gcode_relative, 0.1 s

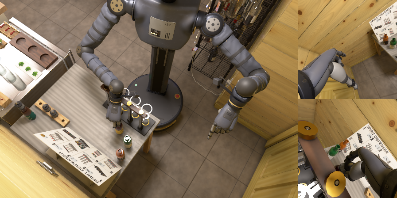R 517 -110 192, 1 -1 -100, 99 16 1, 29, tips 14 24 124, 22 67 125, 6 69 125, -9 41 57, -21 38 54. L 519 341 502, 0 0 -100, -97 26 0, 72, tips 15 12 123, 15 -106 124, 6 -44 74, -10 -40 66, -21 -39 60. Base. Camera 920 121 1463, -41 -8 -91, -27 96 4

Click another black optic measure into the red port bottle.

T1 G91 G1 X0.1 Y-0.1 Z1.9 A0.0 B0.0 C0.0 S32.0
T1 M100 (thumb) 0.0 -1.8 0.2
T1 M100 (index) 0.0 1.4 0.2
T1 M100 (middle) 0.0 1.4 0.2
T2 G91 G1 X0.0 Y0.0 Z0.0 A0.0 B0.0 C0.0 S71.5
